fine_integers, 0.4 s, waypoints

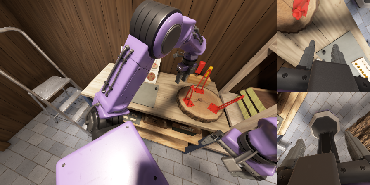R 356 -44 277, 0 0 -100, 0 -100 0, 94. L 558 306 269, 2 -1 -100, -99 16 -2, 40. Base. Head 58 49. Camera 91 66 665, 35 56 -75, 85 -53 0
35602,-4407,27693,-31408,24,1,9400,55751,30631,26871,-20310,23849,-237,4014,0,0,0,10132,8541

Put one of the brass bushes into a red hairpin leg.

35616,-4390,27683,-31412,22,-10,9400,45602,42532,23539,-23762,20529,-81,2914,-8,0,-1,10127,8542
